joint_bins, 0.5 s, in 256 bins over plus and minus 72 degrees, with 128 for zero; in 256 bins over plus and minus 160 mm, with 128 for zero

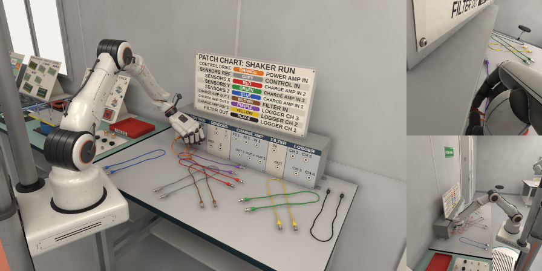R joints -36 42 90 -71 69 129, 677 247 43, 30 6 -95, 29 -96 3, 0, tips 21 52 154, 26 81 157, 9 64 89, -14 62 79, -32 60 72. Torso joints 502. Base. Camera -87 -875 705, 53 74 -41, 82 -58 3

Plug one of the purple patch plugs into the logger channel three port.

128 128 128 128 128 128 14 130 123 128 127 132 128 128 127 135 128 125 137 128 125 135 128 128 128 128
